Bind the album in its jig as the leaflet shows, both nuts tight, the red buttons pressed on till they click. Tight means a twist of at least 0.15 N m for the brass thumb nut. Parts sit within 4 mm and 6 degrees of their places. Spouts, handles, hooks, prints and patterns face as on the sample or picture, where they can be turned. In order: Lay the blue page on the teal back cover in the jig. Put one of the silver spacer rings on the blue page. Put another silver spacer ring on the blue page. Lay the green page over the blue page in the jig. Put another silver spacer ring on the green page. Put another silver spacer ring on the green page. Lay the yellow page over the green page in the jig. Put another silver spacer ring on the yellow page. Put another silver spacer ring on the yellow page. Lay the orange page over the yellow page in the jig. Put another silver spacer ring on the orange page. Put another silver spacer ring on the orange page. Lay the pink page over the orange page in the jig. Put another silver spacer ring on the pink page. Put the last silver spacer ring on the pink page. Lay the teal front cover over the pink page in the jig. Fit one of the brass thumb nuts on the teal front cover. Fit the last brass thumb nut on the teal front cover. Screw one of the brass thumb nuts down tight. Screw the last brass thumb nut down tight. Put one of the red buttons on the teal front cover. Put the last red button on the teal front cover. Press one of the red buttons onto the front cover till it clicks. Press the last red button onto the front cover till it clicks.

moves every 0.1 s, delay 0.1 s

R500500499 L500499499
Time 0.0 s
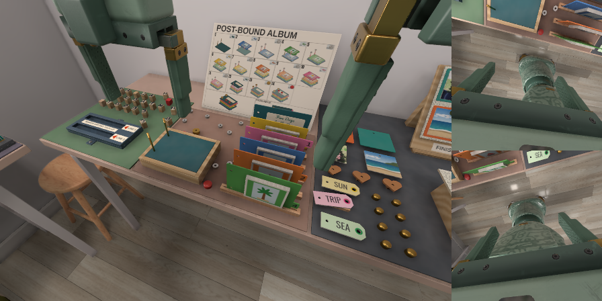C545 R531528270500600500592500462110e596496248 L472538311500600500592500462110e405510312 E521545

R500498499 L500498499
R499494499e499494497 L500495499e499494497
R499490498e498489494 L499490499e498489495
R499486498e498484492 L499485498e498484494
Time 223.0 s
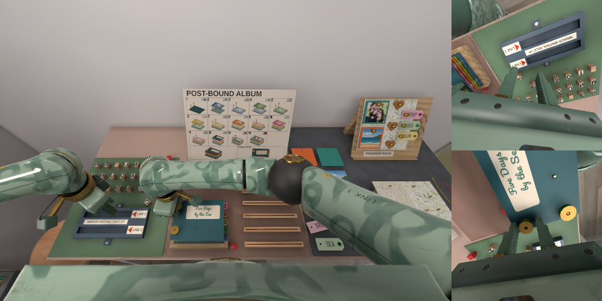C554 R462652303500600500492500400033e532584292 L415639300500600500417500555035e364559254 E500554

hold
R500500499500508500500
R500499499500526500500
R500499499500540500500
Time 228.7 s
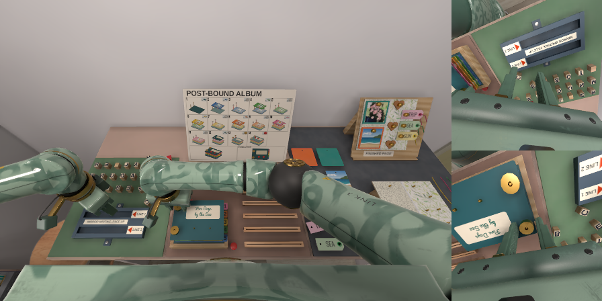C554 R462652303500600500400500500033e532586291 L415639300500600500417500555035e364559254 E500554

R500499499500446501500
R501500500500455500500
R500500500500466500467
R500499500500481500500
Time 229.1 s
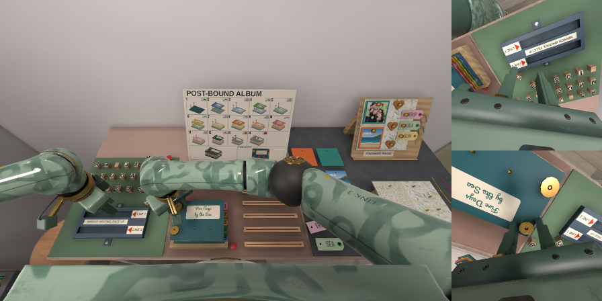C554 R462652303500600500429500430028e532585292 L415639300500600500417500555035e364559254 E500554

R500499500500496500500
R500499499500514500500
R500499499500529500500
R500499499500542500500
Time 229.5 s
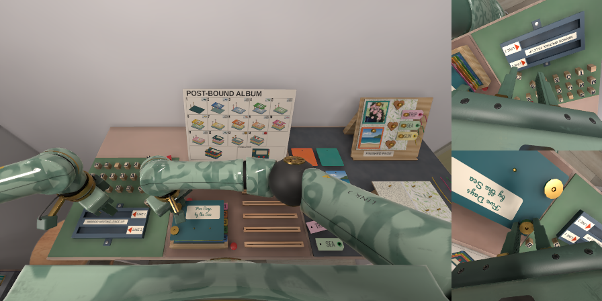C554 R462652303500600500423500437023e532585292 L415639300500600500417500555035e364559254 E500554

R500499499500551500500
R500499500500555500500
R500499500500555500500
R500499500500555500500
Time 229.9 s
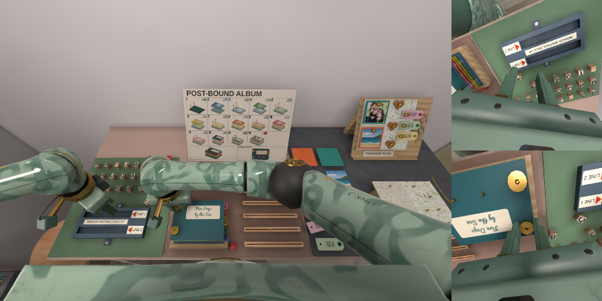C554 R462652303500600500400500507023e532586291 L415639300500600500417500555035e364559254 E500554

R500499499500555499500
R500499499500555499500
R500499499500555499500e499500500
R500499499500555500500
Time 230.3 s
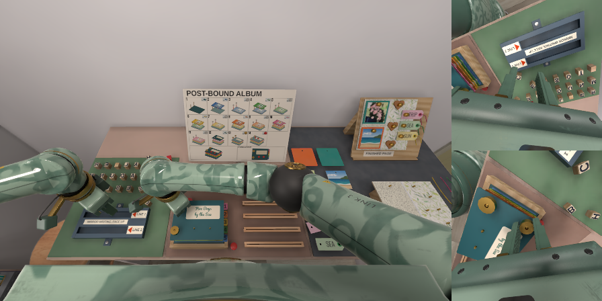C554 R462652303500600500438500579023e532588290 L415639300500600500417500555035e364559254 E500554

R500499500500555500500
R500499500500556500500
R500499499500555500500
R500499499500555500500
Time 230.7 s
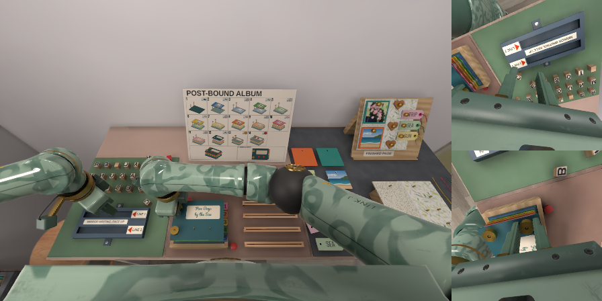C554 R462652303500600500516500599023e532588289 L415638300500600500417500555035e364559254 E500554

R500499499500555500500
R500499499499555500500
R500499499499555500500
R500499499500555500500
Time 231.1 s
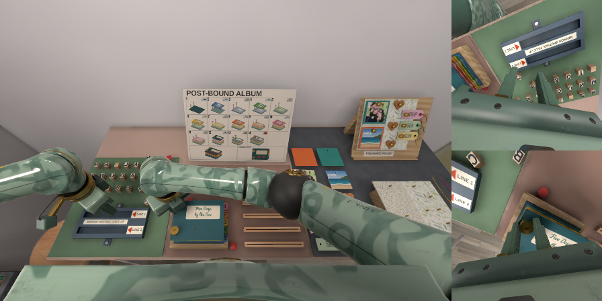C554 R462652303500600500584500555023e532590287 L415638300500600500417500555035e364559254 E500554

R500499499500556500500
R500499499500556500500
R500499499500554500500e499502496
R500499500500547500500
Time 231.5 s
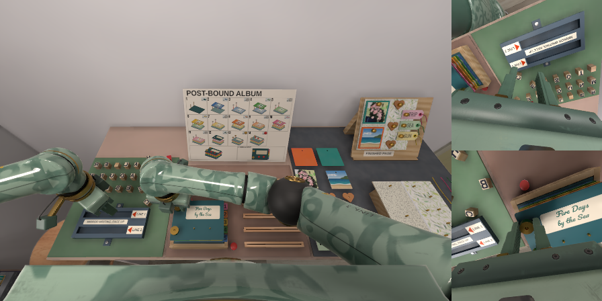C554 R462652303500600500597500475023e532593285 L415638300500600500417500555035e364559254 E500554

R500499500500537500500
R500499499500522500500
R500499499500509500500
hold
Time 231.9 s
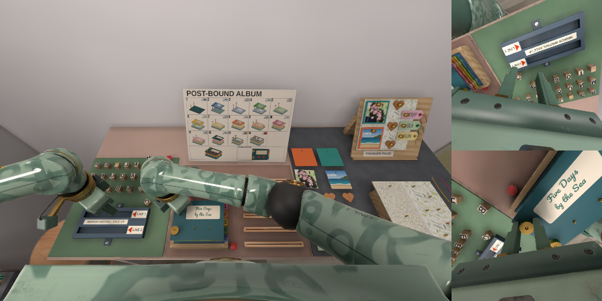C554 R462652303500600500575500434023e531594283 L415639300500600500417500555035e364559254 E500554

hold
R500499499500499500510
R500499499500496500500
R500499500500482500500
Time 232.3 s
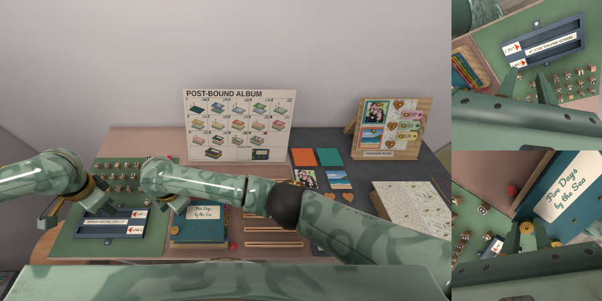C554 R462652303500600500576500435034e531594283 L415639300500600500417500555035e364559254 E500554

R500499500500467500500
R500500500500455500500
R501500500500448500500
R501499500500446500500
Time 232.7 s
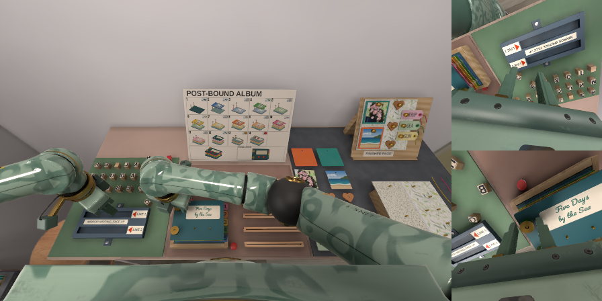C554 R462652303500600500598500483033e531593285 L415639300500600500417500555035e364559254 E500554

R500499500500445500500
R500500500500445500500
R500500500500445500500
R501500499500445500500
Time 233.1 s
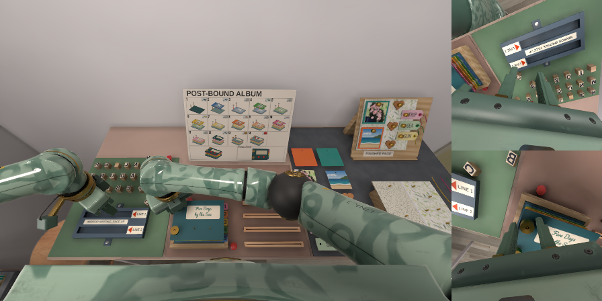C554 R462652304500600500573500569033e532590287 L415639300500600500417500555035e364559254 E500554

R501500499500445500500
R500500500500445500500
R500499500500445500500
R500499500500445500500
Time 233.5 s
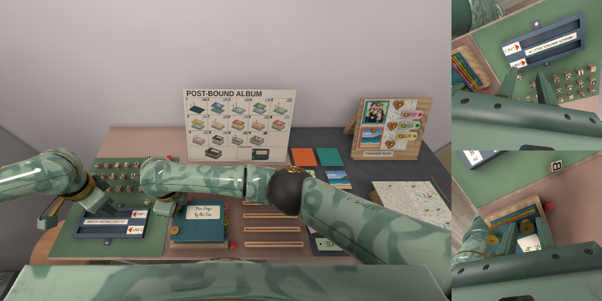C554 R462652303500600500509500600033e532589289 L415639300500600500417500555035e364559254 E500554

R500500500500445500500
R500500500500445500500
R500499500500445500500
R501499499500445500500
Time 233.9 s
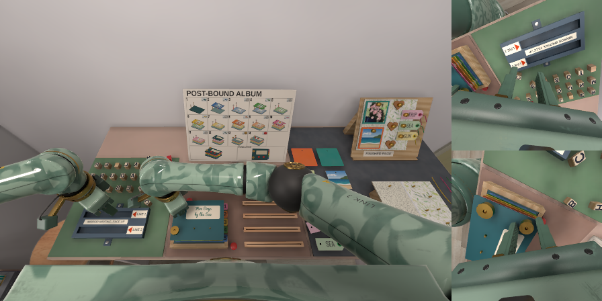C554 R462652304500600500425500566033e532587290 L415639300500600500417500555035e364559254 E500554

R501500499500445501500
R500500500500445501500
R500499500500445500500
R500499500500445500500
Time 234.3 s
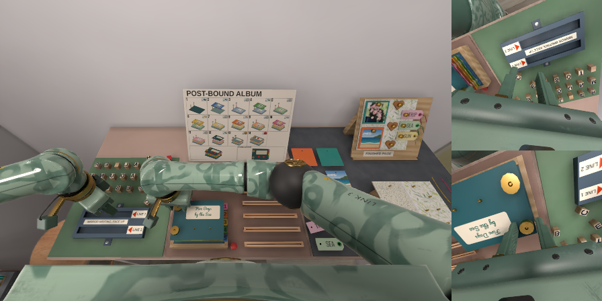C554 R462652303500600500400500500033e532586291 L415639300500600500417500555035e364559254 E500554

R500500500500446500500
R500500500500455500500
R500500499500466500466
R500499499500481500500
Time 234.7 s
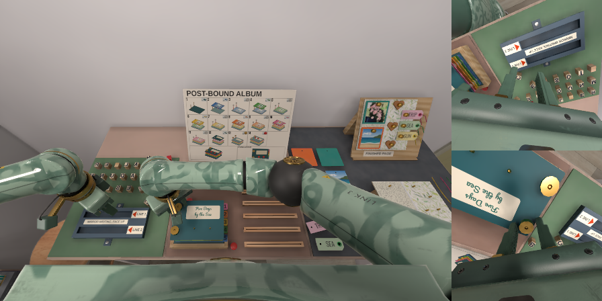C554 R462652303500600500425500434031e532585292 L415639300500600500417500555035e364559254 E500554

R500499499500495501500
R500499499500513501500
R500499499500530500500
R500499499499543500500
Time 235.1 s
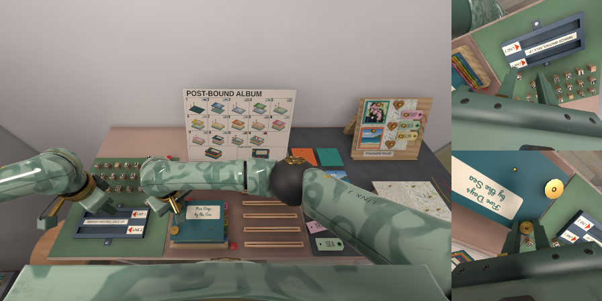C554 R462652303500600500419500442022e532585292 L415639300500600500417500555035e364559254 E500554

R500499499499551500500
R500499499500555500500
R500499499500555500500
R500499499499555500500e499500500
